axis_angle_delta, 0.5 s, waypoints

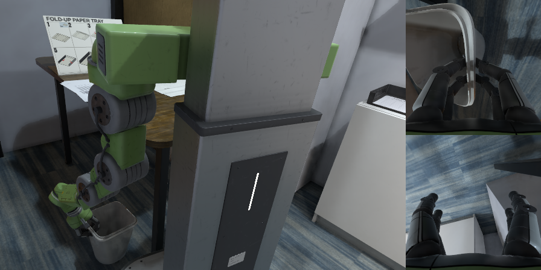R 278 -567 559, 0 0 -100, 100 -3 0, 126, tips 18 -74 147, 18 74 147, -18 74 147, -18 -74 146. L 444 257 236, 9 -33 -94, -25 91 -34, 0, tips 18 4 145, 18 -9 146, -18 -7 146, -18 5 146. Base. Camera -500 335 1182, 76 -47 -44, -47 -88 12

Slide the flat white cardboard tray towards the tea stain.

right position: 0.0 0.0 0.0; thumb: 0.0 0.0 0.0; index: 0.0 0.0 0.0; middle: 0.0 0.0 0.0; ring: 0.0 0.0 0.0
left position: -0.1 0.0 -2.8; rotation: -0.94 -0.33 0.08 0.3; thumb: -0.1 -2.8 -1.9; index: 0.0 4.3 -3.7; middle: 0.0 4.5 -3.9; ring: 0.1 -3.8 -2.6
base: 0.0 0.0 0.0
